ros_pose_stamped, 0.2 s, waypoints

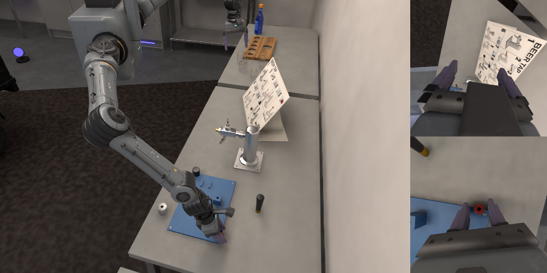R 454 -612 18, 42 2 -91, 6 -100 0, 42. L 544 264 352, 12 -11 -99, 99 4 11, 94. Base. Camera 415 -1165 942, -2 76 -64, 100 2 -1
right_pose: {position: {x: 0.4540, y: -0.6120, z: 0.0179}, orientation: {x: -0.976, y: -0.027, z: -0.216, w: 0.007}}
right_gripper: {position: 0.0419}
left_pose: {position: {x: 0.5437, y: 0.2644, z: 0.3525}, orientation: {x: 0.693, y: 0.716, z: 0.000, w: 0.081}}
left_gripper: {position: 0.0940}
base: {forward: 0.0000, left: 0.0000, turn_left: 0.000}

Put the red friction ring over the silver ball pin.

right_pose: {position: {x: 0.4540, y: -0.6118, z: 0.0179}, orientation: {x: -0.976, y: -0.027, z: -0.216, w: 0.007}}
right_gripper: {position: 0.0019}
left_pose: {position: {x: 0.5438, y: 0.2645, z: 0.3525}, orientation: {x: 0.693, y: 0.716, z: 0.000, w: 0.081}}
base: {forward: 0.0000, left: -0.0001, turn_left: 0.000}
